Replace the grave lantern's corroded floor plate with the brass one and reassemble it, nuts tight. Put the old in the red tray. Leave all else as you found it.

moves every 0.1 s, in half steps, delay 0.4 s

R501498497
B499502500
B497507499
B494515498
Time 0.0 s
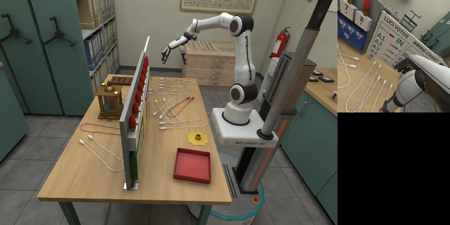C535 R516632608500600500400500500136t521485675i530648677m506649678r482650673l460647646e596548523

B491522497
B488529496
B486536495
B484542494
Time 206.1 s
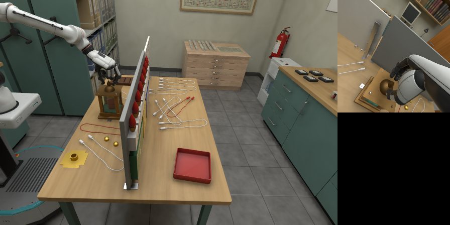C535 R416632511499600500600501500042t521534677i533598678m509598678r486557594l469556584e283544495

Rt500503500i500497500m500498500
Rt500509500i500492500m500492500
Rt500512500i500488500m500488500
Rt500512500i500488500m500488500
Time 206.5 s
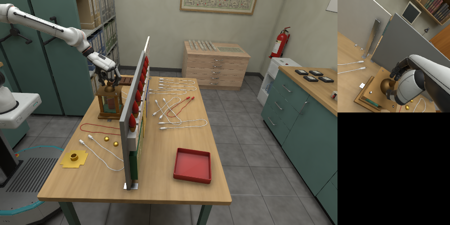C535 R416634510500600500600500500042t521534677i533598678m509598678r486557594l469556584e284544495

Rt500511500i500488500m500488500
Rt500503499i500498499m500499499
Rt501511496i499497498m500497498r500500497l501500498
Rt502522491i498492496m499493495r500500496l501501496
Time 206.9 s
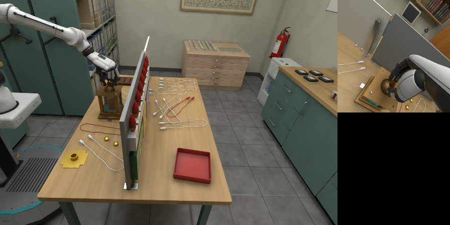C535 R416634511500600500600500500023t522544677i533589678m509589678r486557594l469556584e283544495

Rt503527490i498488496m499489495r500500496
Rt503525491i498488496m499489495r500500496l501501496
Rt503526491i498487496m499488495r499500496l501501497
Rr499500496l501501497
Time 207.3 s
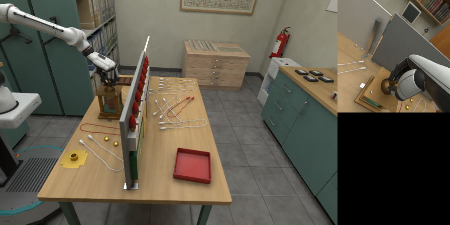C535 R416634511500600500600500500014t522549676i533584677m509584677r486557592l470556583e283544495

Rr500501496l500501497
R499494498t502526490r500501496l500500497
R499490498i497487495r500501496l500501497
R499480498
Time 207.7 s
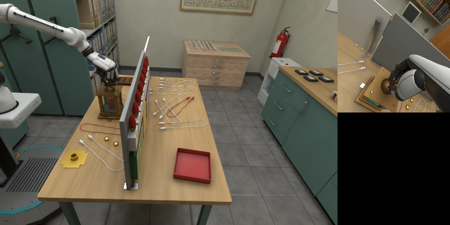C535 R416634511500600500600500500011t522550676i534582677m508582676r486557587l470557578e283544495

R499468498r499501497l500501497
R497454499
R495436503500504500500r500502498
R494430509500510500500
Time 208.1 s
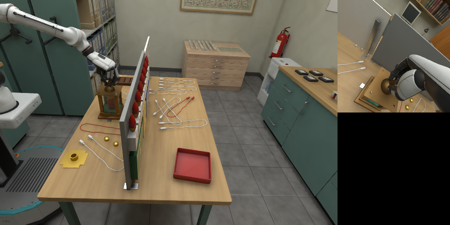C535 R416633511500600500600500500011t522551676i534583678m508582677r486558582l469558575e283544495

R487452517500522500500
R481484526500530500500
R479500531500534500500
R479500531498536501500
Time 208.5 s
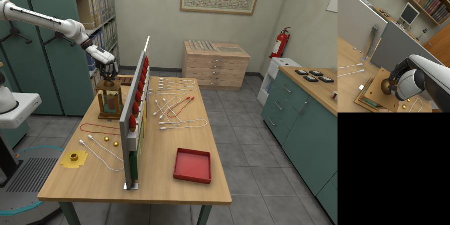C535 R416623511500600500600500497011t521551676i534583678m508582677r486560580l469559572e281544495

R478498530498536501500
R477498531498534501500
R478498530498534501500
R479498531500536500500
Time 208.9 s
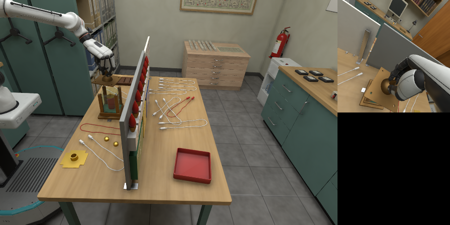C535 R412619517500600501597500475010t521551676i534583678m508582677r486560580l469559572e279543496

R479500531500536500500
R478500530498534501500
R478500530499534503500
R478500530499534503500
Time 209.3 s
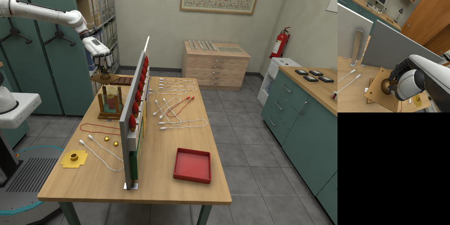C535 R408619524500600500586500449010t521551676i534583678m508582677r486560580l469559572e280543500

R478502530499536503500
R478502530499536503500
R478500530499534503500
R477500528498534501500
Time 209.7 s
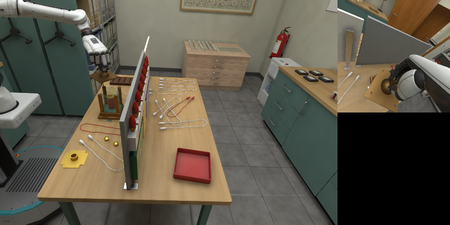C535 R404620531501600500570500428010t521551676i534583678m508582677r486560580l469559572e283545504

R479506527499534503500
R479514527501532502500t502524491i497485494m501489495r499501499
R481526523501530502500
R482536520499526503500
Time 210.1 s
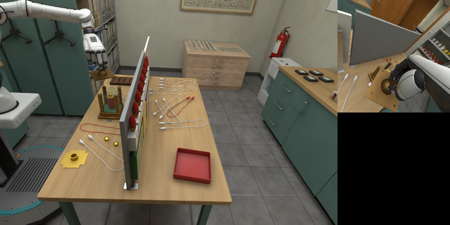C535 R399620537501600500548500412010t521551676i534583678m508582677r486560580l469559572e289548510

R485550518499522503500
R486562516501520502500
R487576510501518502500
R489584509500514500500
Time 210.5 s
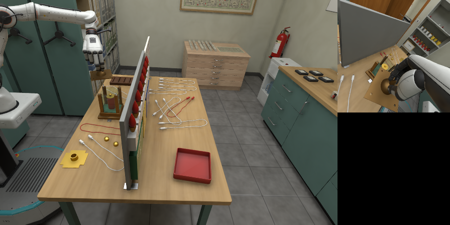C535 R395625543501600500526500403011t521551676i534582677m509583677r486561579l469559572e295552516

R491592508500510500500
R491598505500508500500
R491600505502508499500
R491596505503508501500
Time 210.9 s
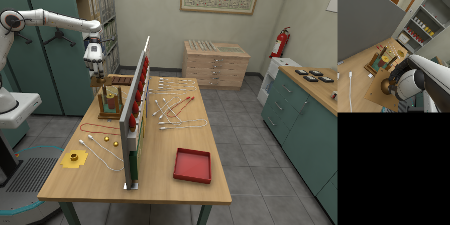C535 R393641547500600500511500401011t521551676i534582677m509583677r485561579l469559572e300557521

R493572504503506501500
R496546500502504499500
R497518499
R497502499500502500500
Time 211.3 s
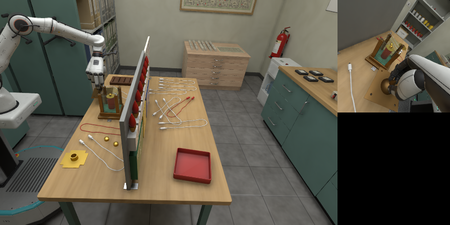C535 R392663549500600500504500400011t521551676i534582677m509583677r485561579l469559572e306562526

hold
hold
hold
R497496499498502501500
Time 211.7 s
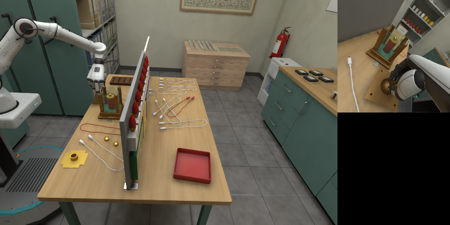C535 R391673550500600500501500400011t521551676i534582677m509583677r485561579l469559572e309566528

R498498501497504502500
R498500504494506501500
R500500504494506501500
R498500504494506501500
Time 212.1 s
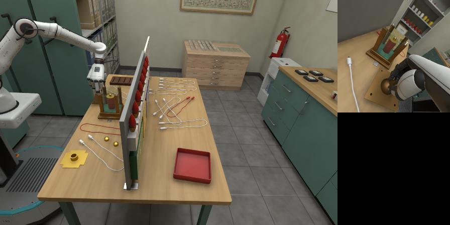C535 R391673550500600500501500400011t521551676i534582677m509583677r485561579l469559572e309566528

R498500501494506501500
R498502501
R499504498
R499504498
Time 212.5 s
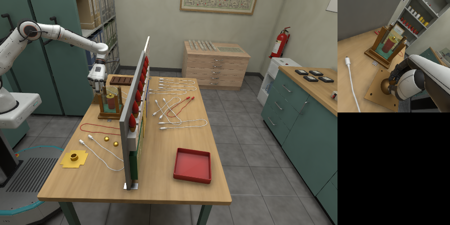C535 R391674551498600496496496400011t521551676i534582677m509583677r485561579l469559572e311570531

R499504498
R497506499
R499496498
hold
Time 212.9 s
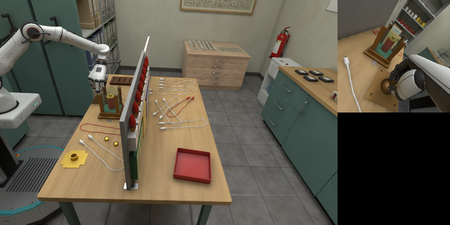C535 R391675551497600493494493400011t521551676i534582677m509583677r485561579l469559572e313572532

hold
R496496498
Rt504524491r500501500
hold
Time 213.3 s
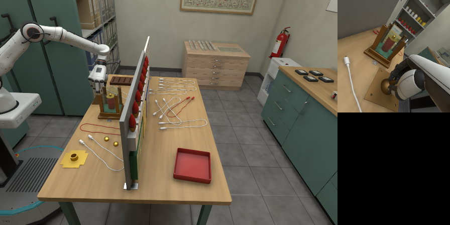C535 R391675551497600494494494400011t521551675i534582677m509583677r485561579l469559572e313572532

R499498498t503520493i497487495m499490495
Rt501509497i499495498m500496498
Rt500499500i500501500m501500500r500499500
Rt500499500i500501500m500501500
Rt500498500i500502500m500502500
Rt500498500i500502500m500502500
Rt500496500i500504500m500504500l500500501
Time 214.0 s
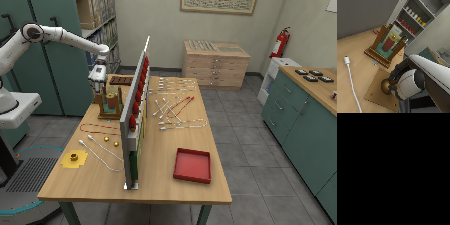C535 R391675551497600494494494400011t521551675i534583677m509584677r486561579l469559572e313572532

Rt500489500i500510500m500511500r500500505l500499502
Rt500489501i499510500r500498505l501497508
Rr500498510l501498505
Rl501498508
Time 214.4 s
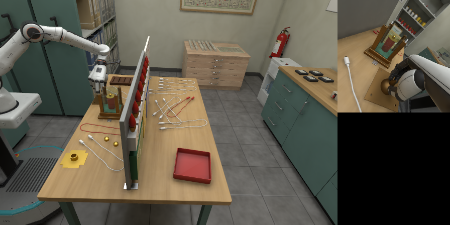C535 R391675551497600494494493400017t521548676i534586678m509587678r486560580l469559572e313573532

Rt501499500i500501500r500499506l501499506
Rr500500503l501498504
Rr500500503l501500502
Rr500500502
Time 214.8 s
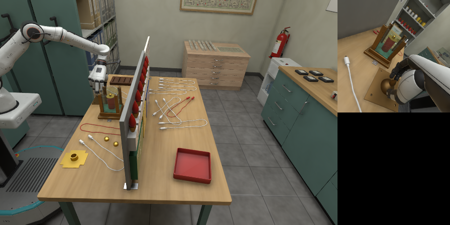C535 R391675551497600493494493400039t521536677i533596678m509597678r486558588l469557579e313573533

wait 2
R496480498
R498456497
R505428490
R515410482t500502500i500498500m500498500
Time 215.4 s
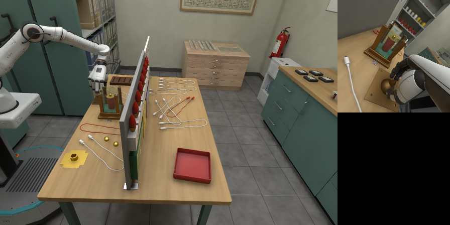C535 R391675551497600493494493400039t521536676i533597678m509597678r486558593l470555584e313573533

R524402471503500501500t500504500i500496500m500496500
R531406462503498501500t500504500m500496500
R536416455502498499500t500504500i500496500m500496500
R540428450502498499500t500503500i500496500m500496500
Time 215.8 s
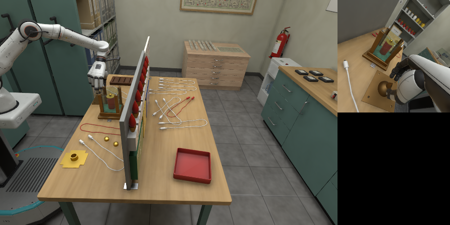C535 R392667550497600494494493400040t522536676i533597678m509597678r486558593l470555584e311570531

R544444445503496498500t500503500
R548460440503496498500t500506498m500498499r500500499l500500499
R552478435503496498500t499500500m500499500r500499500l500500501
R553492437503496498500t500505499i500498499m500498499l500500499
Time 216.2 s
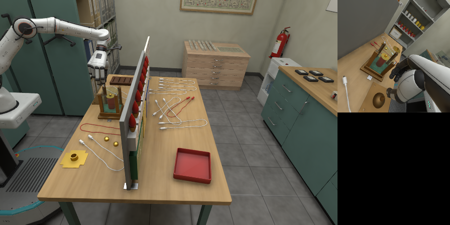C535 R398647543498600496495496400031t522540676i533593678m509593678r486558593l470555584e310565525

R541500449t501513497i499493498m499493498r500500496l500501497
R527504464501498497500t500499501i500500501m500500501r500500501l501500500
R512504481t500501500i500500501m500499500r500501500l501500500
R502500492501500497500t499491503i501504502m500504502r500500503l500500502
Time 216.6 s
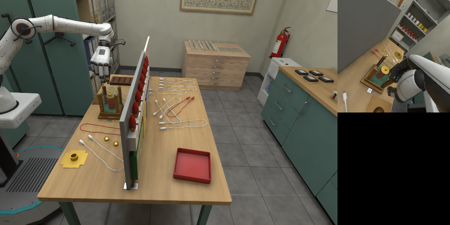C535 R409638531498600499498499400023t522545675i533590678m509589677r486557593l470555584e313565519

Ri500502500m500502501l500500501
Rt500496501i500501500
R497500499
R499510498
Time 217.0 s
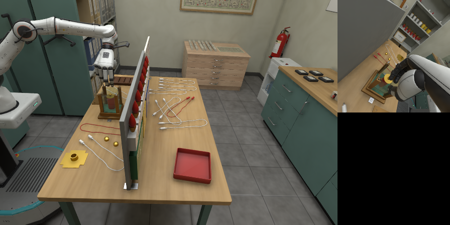C535 R416639523499600500500500400018t522548676i533588678m509587677r486557593l470556584e316567516

R499520498
R498536497
R498546497
R496542498
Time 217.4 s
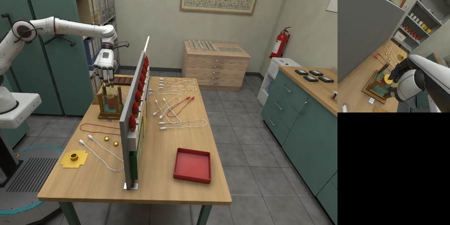C535 R416639523500600500500500400024t521544677i533589678m509589678r486557594l470555585e316566516

R496526498
R496510498
hold
hold
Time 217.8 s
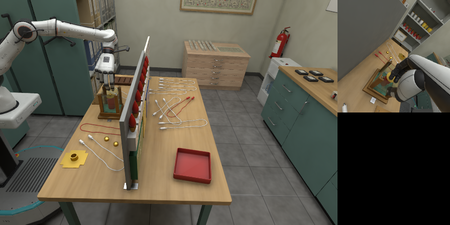C535 R416647522499600500500500400024t521544677i533589678m509589678r486557594l470555585e317567517

Rt500504500i500497500m500497500
Rt500506500i500495500m500495500
Ri500495500m500495500
Rt500505500i500495500m500495500
Rt500504500i500495500m500495500
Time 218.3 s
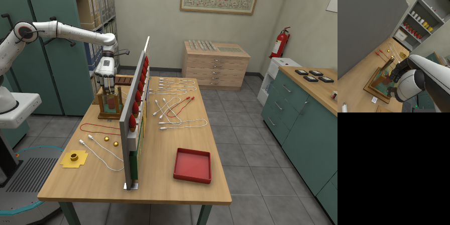C535 R416650522500600500500500400024t521544677i533589678m509589678r486557594l470555585e317568517

Rt500504500i500495500m500495500
Rt500505500i500494500m500494500
Rt500505500i500494500m500494500
Rt500501500i500496500m500498500
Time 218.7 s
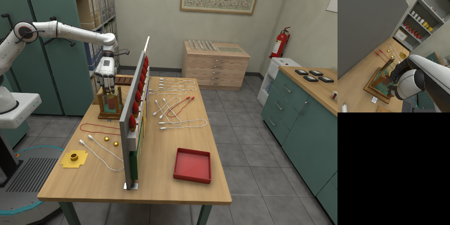C535 R416650522500600500500500400012t522550677i533583678m509583678r486557594l470555585e317568517

Rt500506498i499498499m500498498r500500499l500500499
Rt501512496i499496498m500496497r500500496l501500496
Rt501516494i498495497m500494496
Rt501514495i499494497r500500496l501501496
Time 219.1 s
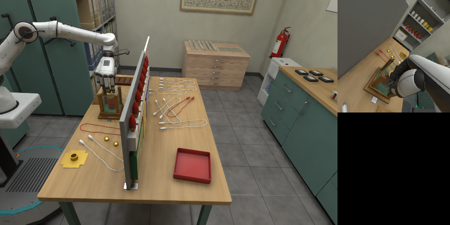C535 R416650522500600500500500400001t522554677i534577679m509577679r486557594l470555585e317568517

Rt501515495i498492497m499492497r500500496l501501496
Rr500500496
Rr500501496l500501497
Rr499501496l500501497
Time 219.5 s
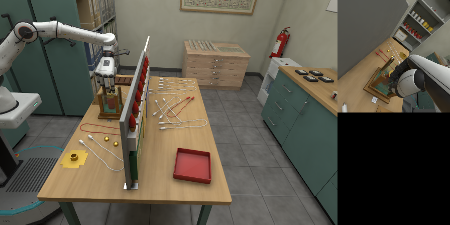C535 R416650522500600500500500400000t522556676i533577678m509577678r486557591l470556581e317568517

R499494498
R499478498r499501496l500501497
R499456498
R499424498
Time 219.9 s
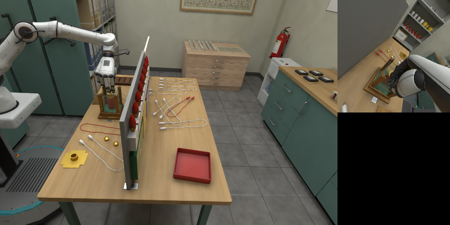C535 R416650522500600500500500400000t522556676i533576678m509576678r487557586l470557577e317568517

R498400497r500502498l500501498
R498388497
R497390499
R499396505498498501500r500502499
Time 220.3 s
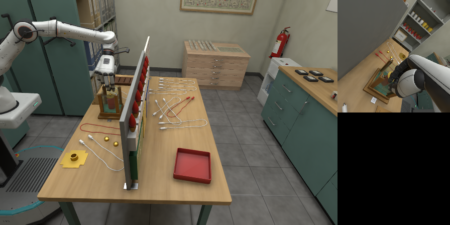C535 R416646522500600500500500400000t521556676i533576678m509576678r486558581l469558574e317567516

R498408513496494500500
R497444533493486500500
R494478555488478500500
R492504571486470499500
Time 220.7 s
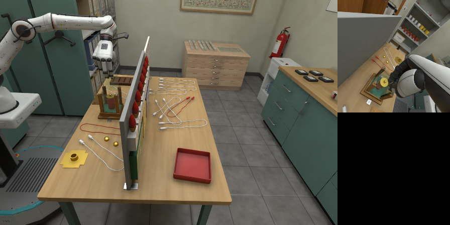C535 R416623522500600500500500400000t521556676i533576678m509576678r486560580l469559572e316566516

R492518575485468498500
R492526575484468496500
R492532575485468495500
R490534576487466494500
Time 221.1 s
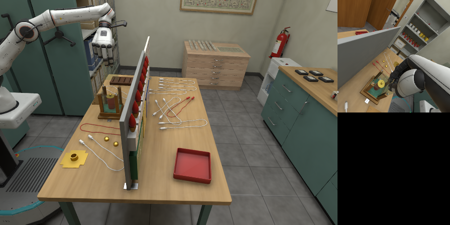C535 R416610529500600495510495401000t521556676i533576678m509576678r486561579l469559572e316568521

R489534575486466492500
R488536576488466491500
R489538577488466491500
R488536576489468490500
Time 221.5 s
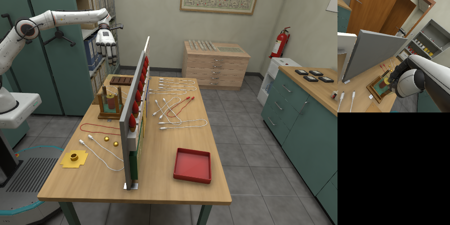C535 R415616546504598483533482407000t522556676i533576678m509576678r486561579l469559572e311567528

R489536575491468489500
R488536573490466487500
R487536574490466487500
R486536572492466486500
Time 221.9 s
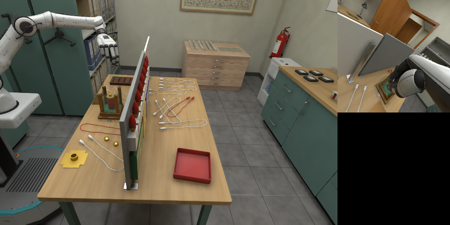C535 R414624562515595474554470421000t522556676i533576678m509576678r486561579l469559572e305566533

R489536570492466486500
R487538571493466488500
R488538573494466487500
R489538570495466484500
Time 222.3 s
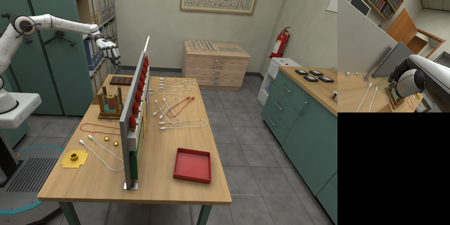C535 R412632579529591471568459440000t522556676i533576678m509576678r486561579l469559572e300566538

R488538568495466484500
R488538568496466486500
R488538568498466485500
R488540568500466484500
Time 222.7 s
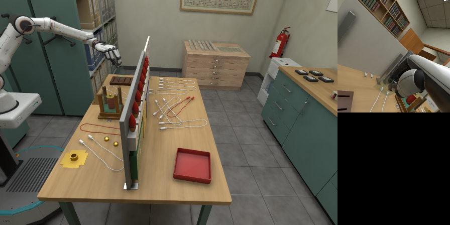C535 R411640595545585474576448462000t522556676i533576678m509576678r486561579l469559572e296567542

R490538565500468484500
R491528550500474488500
R493520530500482493500
R497508514
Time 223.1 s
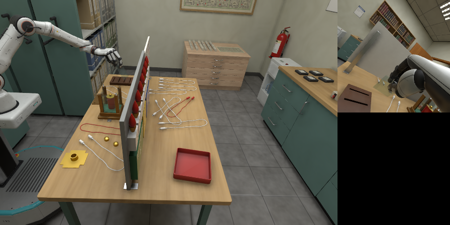C535 R410648611560578483577438484000t522556676i533576678m509576678r486561579l469559572e294569546

hold
hold
hold
hold
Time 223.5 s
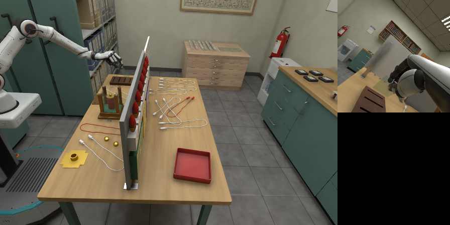C535 R409654623569572494572431499000t522556676i533576678m509576678r486561579l469559572e295572550

hold
R500496496
hold
hold
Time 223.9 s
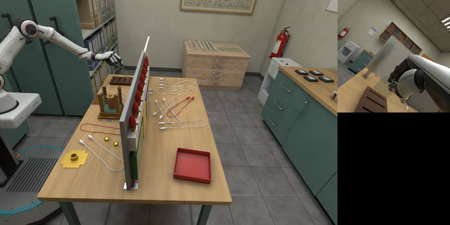C535 R409655624569572495572431499000t522556676i533576678m509576678r486561579l469559572e295573550

hold
R502508499497498502500
R505518497494498506500
R507520496496500505500
R506516499i499493498
R502510499
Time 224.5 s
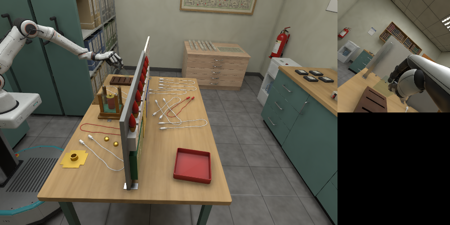C535 R409654624569572495572431499000t522556676i533576678m509576678r486561579l469559572e295573550

R502506499
R503502501502498499500
R504502502503498501500
R503500498505496501500
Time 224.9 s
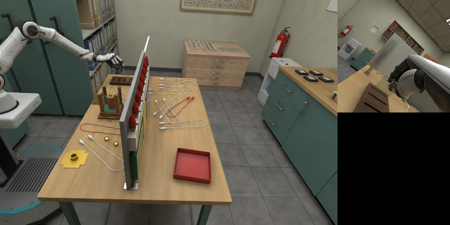C535 R411659624567574493574433501000t522556676i533576678m509576678r486561579l469559572e297575551

R506496491508496505500
R517490490503498517500
R526486493501500528500
R531482497500500535500
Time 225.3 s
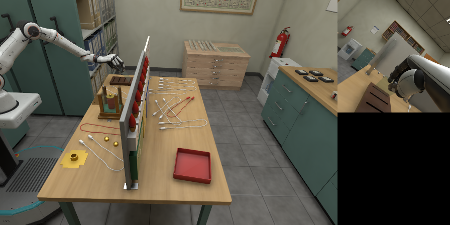C535 R412661624567574494574433501000t522556676i534576678m509576678r486561579l469559572e297576551

R533484496501500537500
R536486497501500537500
R537488496500500535500
R531492497501500528500
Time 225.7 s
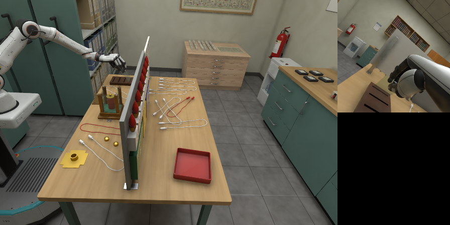C535 R415660623558582497582442501000t522556676i534576678m509576678r486561579l469559572e299573548

R520494497502498518500
R508494498501498509500
hold
hold
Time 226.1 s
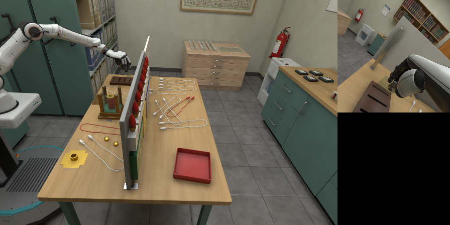C535 R422658623533594497594467500000t522556676i534576678m509576678r486561579l469559572e305576545

hold
R499498498
R501500497501500502500
R502504499
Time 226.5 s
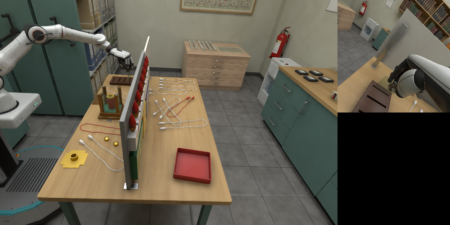C535 R424658623524597498597476501000t522556676i534576678m509576678r486561579l469559572e308579545

R501504497
R499506498
R498506497
R499496498
